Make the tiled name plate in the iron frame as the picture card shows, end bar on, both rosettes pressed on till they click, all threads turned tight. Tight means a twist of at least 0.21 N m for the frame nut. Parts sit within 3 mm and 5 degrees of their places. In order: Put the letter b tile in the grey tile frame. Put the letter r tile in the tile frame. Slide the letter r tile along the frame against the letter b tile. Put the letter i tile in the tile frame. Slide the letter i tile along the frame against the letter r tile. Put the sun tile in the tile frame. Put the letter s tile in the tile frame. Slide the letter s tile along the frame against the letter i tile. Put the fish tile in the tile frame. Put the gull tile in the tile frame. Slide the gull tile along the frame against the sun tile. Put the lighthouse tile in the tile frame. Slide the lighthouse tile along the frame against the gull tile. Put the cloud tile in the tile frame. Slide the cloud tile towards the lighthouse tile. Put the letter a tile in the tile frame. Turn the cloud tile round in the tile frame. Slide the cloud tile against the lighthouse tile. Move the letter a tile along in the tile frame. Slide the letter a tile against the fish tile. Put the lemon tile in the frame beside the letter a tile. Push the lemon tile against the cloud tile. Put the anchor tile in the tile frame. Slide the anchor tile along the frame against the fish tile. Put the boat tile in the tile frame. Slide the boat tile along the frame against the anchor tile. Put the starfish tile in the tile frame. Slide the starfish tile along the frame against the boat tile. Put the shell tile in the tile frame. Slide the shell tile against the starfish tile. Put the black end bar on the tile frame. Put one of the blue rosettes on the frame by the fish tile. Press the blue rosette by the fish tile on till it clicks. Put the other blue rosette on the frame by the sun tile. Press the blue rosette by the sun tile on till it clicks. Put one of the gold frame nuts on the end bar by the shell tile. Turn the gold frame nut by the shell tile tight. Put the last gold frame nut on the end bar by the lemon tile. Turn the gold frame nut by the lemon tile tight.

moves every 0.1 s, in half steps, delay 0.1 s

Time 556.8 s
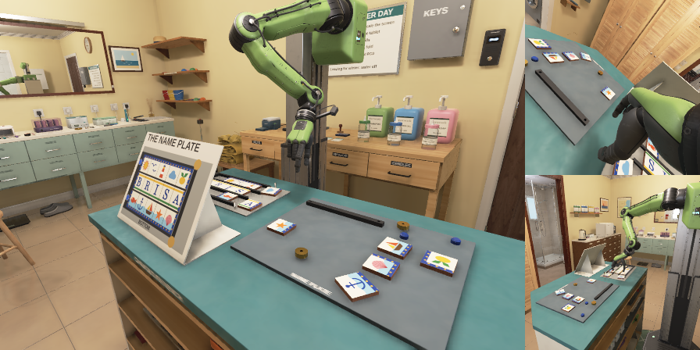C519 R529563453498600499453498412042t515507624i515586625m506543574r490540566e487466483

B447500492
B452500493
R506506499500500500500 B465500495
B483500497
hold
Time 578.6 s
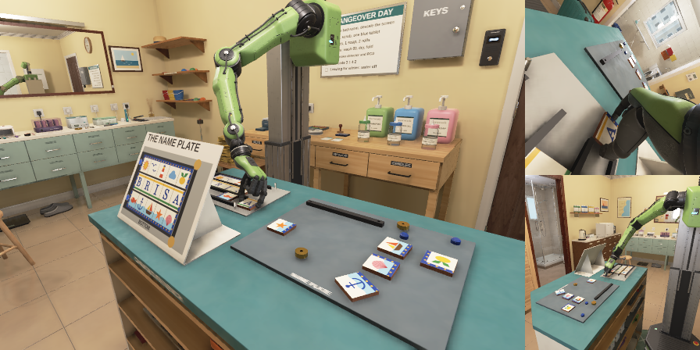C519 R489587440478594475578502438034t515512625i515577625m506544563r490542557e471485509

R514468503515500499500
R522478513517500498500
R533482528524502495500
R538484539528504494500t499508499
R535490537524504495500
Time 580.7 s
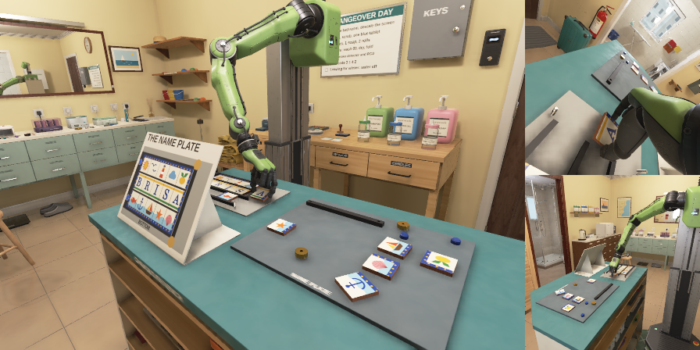C519 R499585452490599490576501435035t513512624i515577625m506545562r489543556e468479509

R504522499495500505500
hold
R503510497498500502500
hold
hold
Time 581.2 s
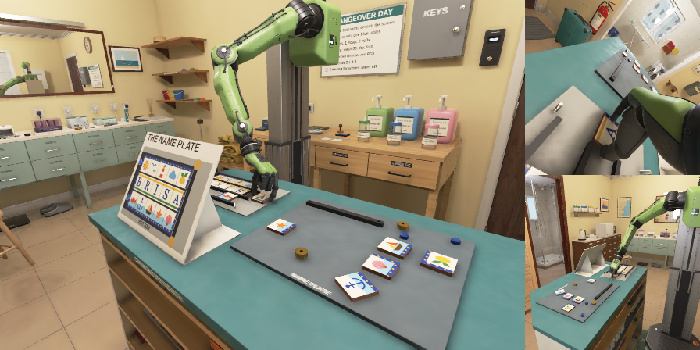C519 R499588452486598485576501435035t513511624i515577625m506545562r489543556e468483512

hold
Rt500504500i500496500
Rt500501500i500501500
Rt500499500i500501500
Rt500497500i500502500
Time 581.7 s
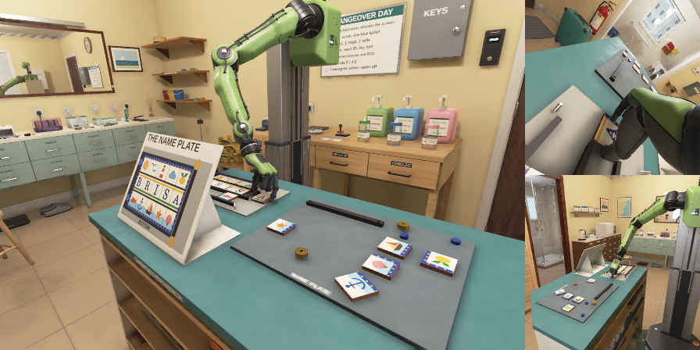C519 R499589452486598485576501435036t513510624i515577625m506545562r489543556e469484512

Rt500496500i500503500
Rt501495500i500508500m500499503r500499502
Rt501498500i500507500m500499506r500499505
Rt501501500m500500507
R503506497499500504500t501502500i500501500m500500506r501499506
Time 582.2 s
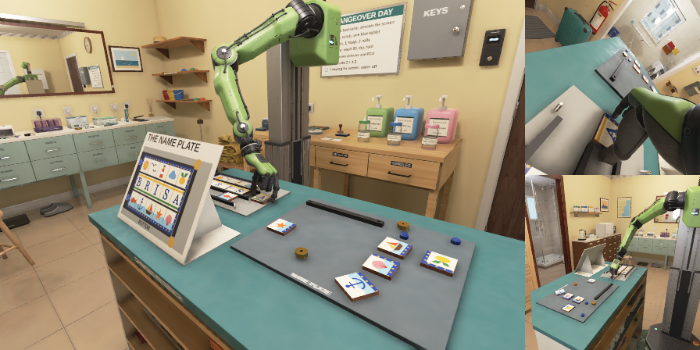C519 R499589452486598485576501435044t514506624i515585625m506544565r489542558e468483512

R502504498499500512500m500500505r501499505
R502502498497500520500t501501500m500499504r501499505
R504500499497498524500
R504500501494496525500m500500502
R500500502495496523500
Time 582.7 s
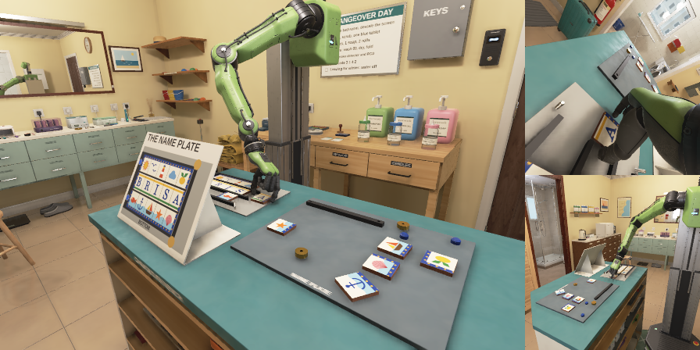C519 R499588452475595484575509435042t515507624i515586625m506543573r490540566e468482511

R495502505498496518500
R488502508501498513500
R486502509503498505500
R486504509504500501500
R490506506504500499500
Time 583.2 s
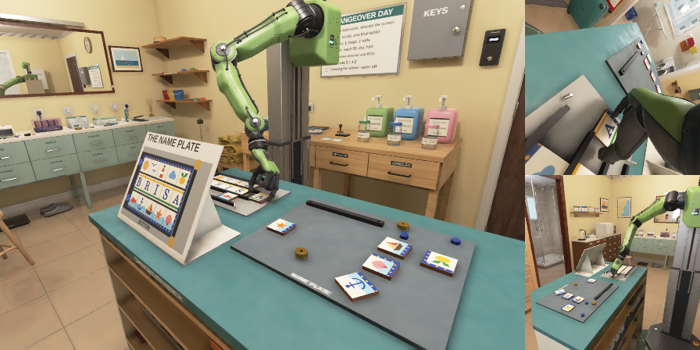C519 R496586454462591482575519437043t515508624i515586625m506544574r490540566e467480511

R496506501
hold
hold
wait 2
R496506501503502497500
R490506506505502495500
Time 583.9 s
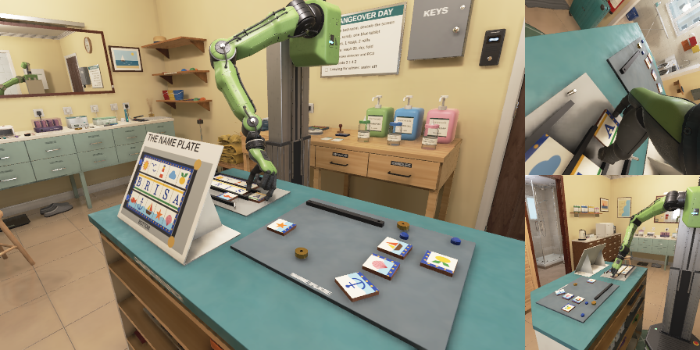C519 R494586455463591483575519437042t515508624i515586625m506544574r490540566e467479510

R481506512508502494500
R474506517512502492500
R469506518512502491500
R474506517512504491500
R480506514510504492500
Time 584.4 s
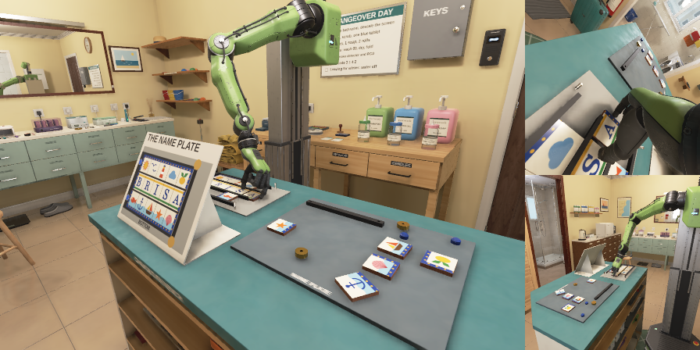C519 R489586459468594491576519437042t515508624i515586625m506544574r490540566e466474508

R486508509505502495500
R491508504503502497500
hold
Ri500498500
R500508498500500500500
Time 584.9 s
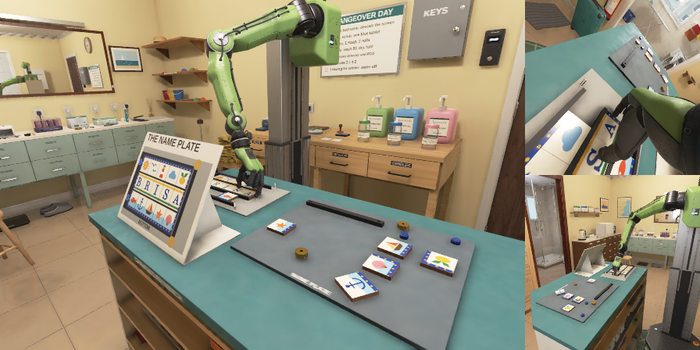C519 R486586462473596497575519437043t515508624i515588625m506544574r490540566e465472508

R503504495i500497500
R506500491501500496500
R506496491504498491500i501497500
R502492492510494484500i500499500
R498484491516490477500i500501500
R496478491520490474500
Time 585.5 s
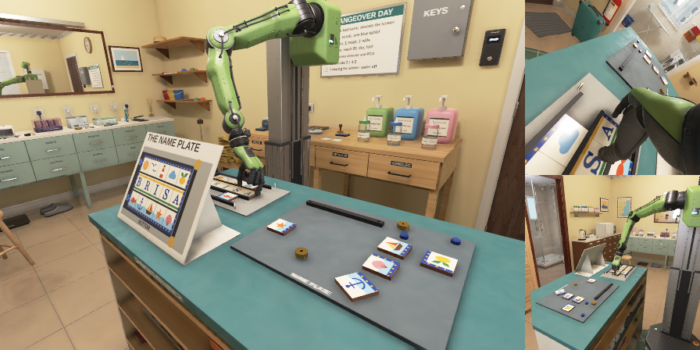C519 R486584462479598500577517439041t515508624i515585625m506544574r490540566e465469506

R495478493519492478500
R497484495514494485500
R498494498506496491500
hold
R500508498500500500500
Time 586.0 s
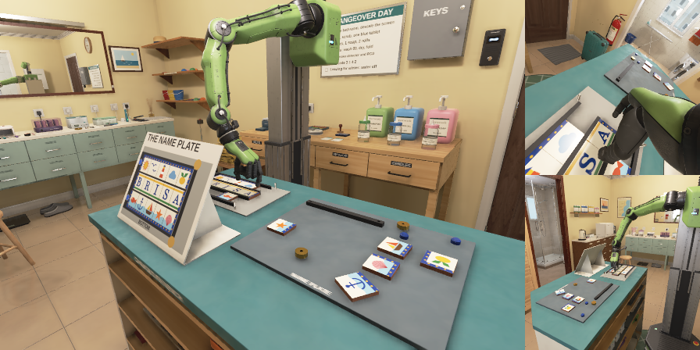C519 R486577461495599512583511446042t515508624i515586625m506544574r490540566e467465500

hold
hold
hold
hold
R501512486498508502500
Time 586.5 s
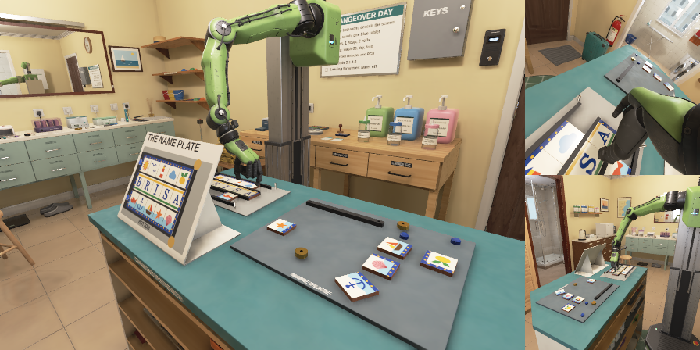C519 R486577461495599512583511446042t515508624i515586625m506544574r490540566e467465500

R503516468493518503500
R509518445489534504500
R512520423485548505500
R514518411483556502500
R515514409484560500500
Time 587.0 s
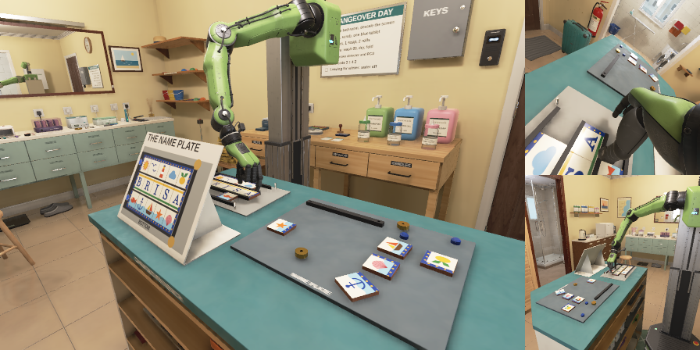C519 R488579451494600506569509428042t515508624i515586625m506544574r490540566e468469501

R514508411484562496500
R514504413483564494500
R512502421483564492500
R515498427484562490500
R514498438484562488500
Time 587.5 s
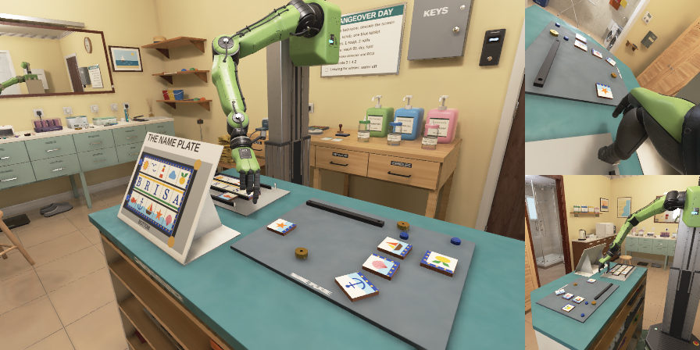C519 R491579430498600494521495402042t515508624i515586625m506544574r490540566e471478502

R512498445485562486500
R513500454487562485500
R513500462487562485500
R516500473487562485500
R519502480489562483500
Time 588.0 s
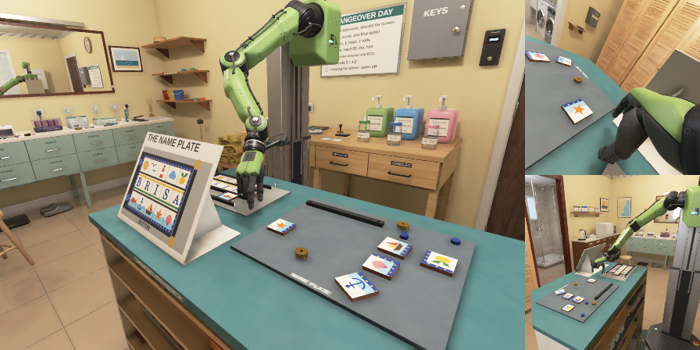C519 R494578417504598482465484408042t515508624i515586625m506544574r490540566e478490503

R521504488489560483500
R523508497491560484500
R530510505491560484500
R537512510494562482500
R545512517493562484500
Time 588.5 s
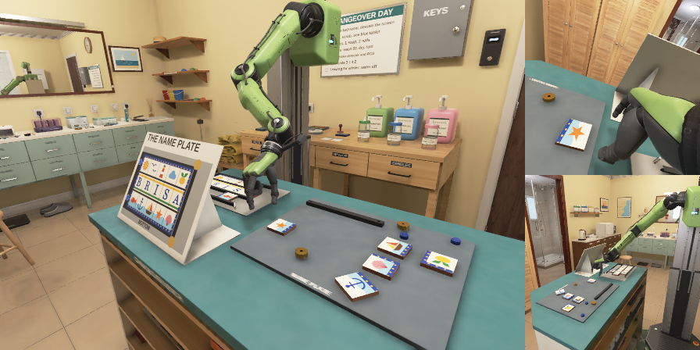C519 R500577414506595471420487441042t515508624i515586625m506544574r490540566e488500502

R552514524497562485500
R560514534499562485500
R566516542503564488500
R576512552504562491500
R585508560508562494500
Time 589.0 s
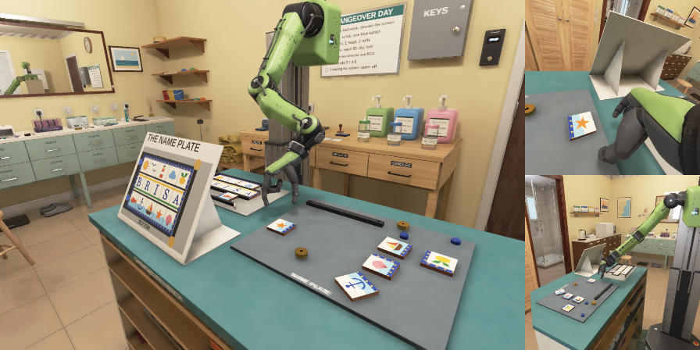C519 R512579421501594466400499494042t515508624i515586625m506544574r490540566e504510500

R592500566511560496500
R592494566513556499500
R574492552510540500500
R550494532508526502500
R524498514
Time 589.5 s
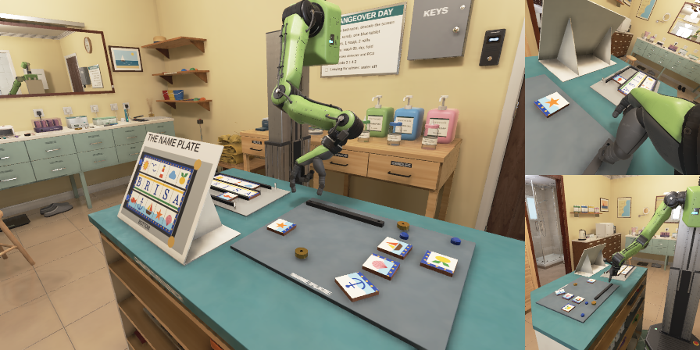C519 R533578438490596475409501542042t515508624i515586625m506544574r490540566e524516499

R509502504502504500500
hold
hold
hold
hold
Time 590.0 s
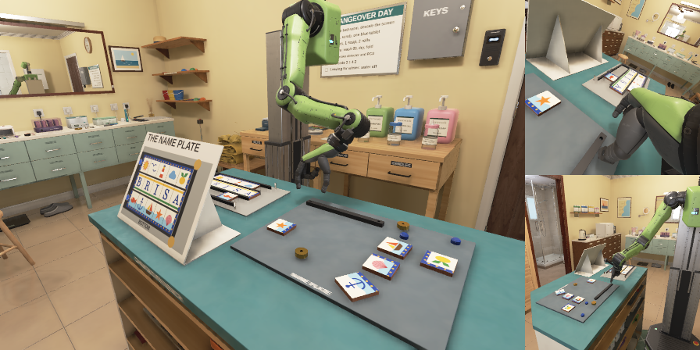C519 R535577440488597478412500547042t515508624i515586625m506544574r490540566e527517499

hold
R503504497
R503502495
R505502495
R505502497
hold
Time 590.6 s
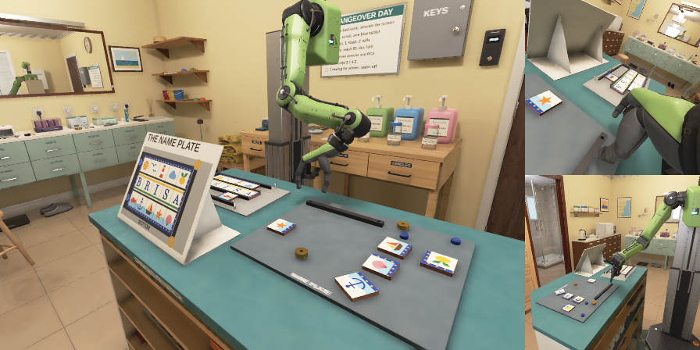C519 R536577439488597478412500547042t515508624i515586625m506544574r490540566e527516498

hold
B501500500
B506500500
B514500500
B524500501
B532500502
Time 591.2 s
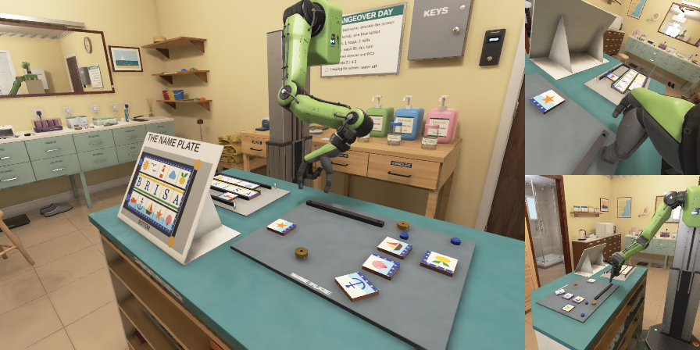C519 R537577438488597478412500547042t515508624i515586625m506544574r490540566e529516497

B540500503
B547500503
B554500503
B560500503
B565500504
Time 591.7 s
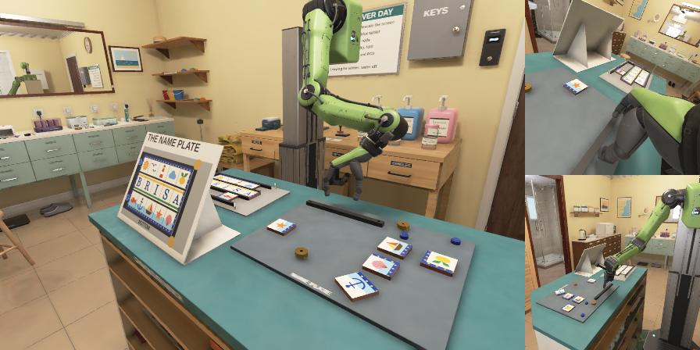C519 R556577421488597478411500546042t515508624i515586625m506544574r490540566e545516482

B569500504
B572501504
B574501504
B574500503
B574500501
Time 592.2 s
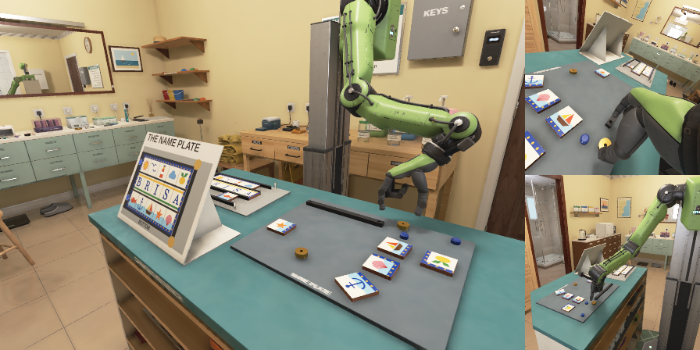C519 R583577399489597478411500545042t515508624i515586625m506544574r490540566e573516458

B573500503
R502504499 B571500504
B568500504
B563500503
B557500503
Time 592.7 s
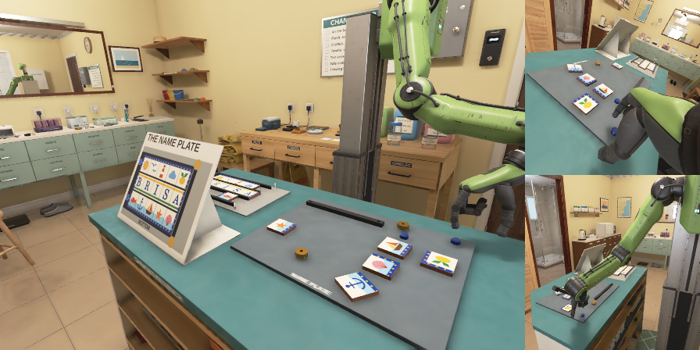C519 R615577372489597478410500544042t515508624i515586625m506544574r490540566e602516433

B551500503
B544500503
B537500502
B529500501
B520500501
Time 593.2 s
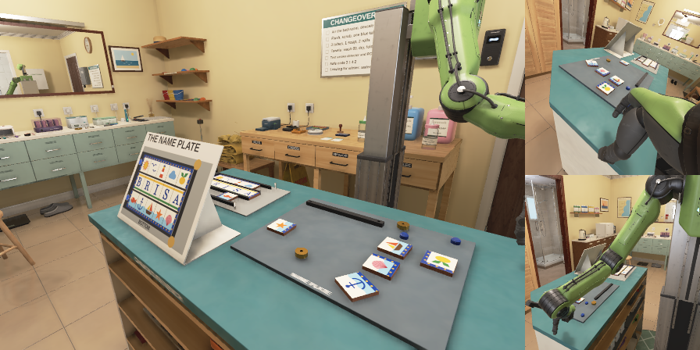C519 R634577356489597478410500543042t515508624i515586625m506544574r490540566e622516416

B511500500
B504500496
B500500483
B499500465
R500504500 B500500447
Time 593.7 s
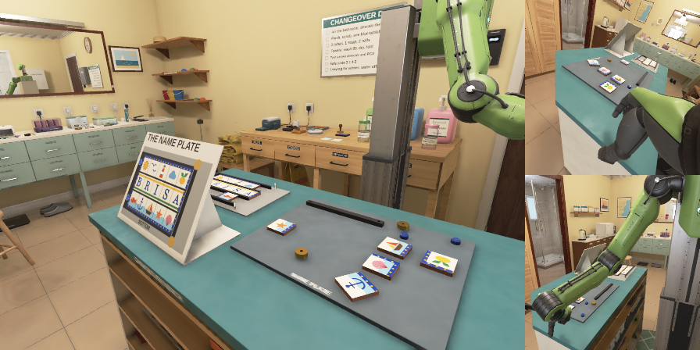C519 R633577354488597478411500545042t515508624i515586625m506544574r490540566e625516413

B500500437
B500500433
R502504498 B500500438
B500500447
B500500463
